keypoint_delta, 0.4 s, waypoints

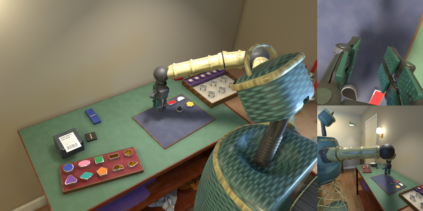R 53 1073 1256, 0 100 -1, -55 1 84, 41. Camera 1156, 3 65 76, 100 -4 0

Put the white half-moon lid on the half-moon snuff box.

R605505630503500502497500498
